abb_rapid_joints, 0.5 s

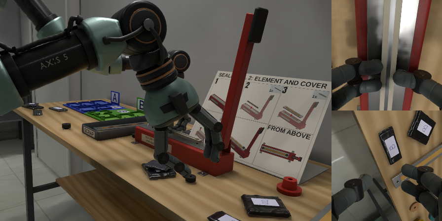R joints -16 11 129 5 -85 6, 427 -276 148, 47 -5 -88, 88 2 47, 36, tips 0 -27 146, 12 26 147, -12 26 147. L joints 31 -9 61 -8 -92 23, 579 162 65, 0 0 -100, -95 -31 0, 11, tips 0 16 128, 12 -12 130, -12 -12 130. Torso joints 821. Base. Camera 193 -683 324, 38 90 -19, 92 -38 4
T_ROB_R: MoveAbsJ [-15.5,10.8,129.2,5.2,-85.4,6.1], vmax, fine, tool0;
T_ROB_R: g_MoveTo 35.7;
T_ROB_R: Set_thumb [0.0,-26.8,145.6];
T_ROB_R: Set_index [11.5,26.0,146.5];
T_ROB_R: Set_middle [-11.5,25.9,146.6];
T_ROB_L: MoveAbsJ [31.4,-8.8,61.0,-7.6,-92.4,22.6], vmax, fine, tool0;
T_ROB_L: g_MoveTo 10.8;
T_ROB_L: Set_thumb [0.0,15.5,128.5];
T_ROB_L: Set_index [11.5,-12.3,130.0];
T_ROB_L: Set_middle [-11.5,-12.4,129.6];
Set_torso [820.9];
Set_base [0.0,0.0,0.0];

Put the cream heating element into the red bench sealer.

T_ROB_R: MoveAbsJ [-15.4,10.7,129.1,5.1,-85.4,6.0], vmax, fine, tool0;
T_ROB_R: g_MoveTo 36.3;
T_ROB_R: Set_thumb [0.0,-27.1,145.7];
T_ROB_R: Set_index [11.5,25.9,147.1];
T_ROB_R: Set_middle [-11.5,25.8,147.2];
T_ROB_L: MoveAbsJ [31.6,-8.6,58.9,-7.4,-90.6,22.7], vmax, fine, tool0;
T_ROB_L: g_MoveTo 0.0;
T_ROB_L: Set_thumb [0.0,7.6,124.2];
T_ROB_L: Set_index [11.5,-4.7,126.4];
T_ROB_L: Set_middle [-11.5,-5.7,126.4];
